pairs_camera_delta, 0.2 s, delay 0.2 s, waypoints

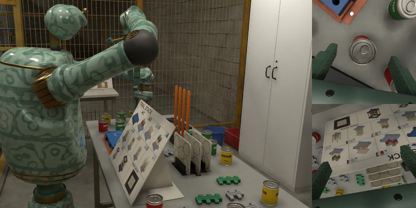R -82 -89 1080, -2 97 23, -26 -23 94, 110. L -89 43 1732, -15 98 9, -71 -17 68, 82. Base. Camera 563, 1 -97 -23

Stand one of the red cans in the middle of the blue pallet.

R: position x=+0 y=+0 z=+0 | L: position x=+1 y=+22 z=+6 rotation rx=+0.1 ry=+0.0 rz=-0.1
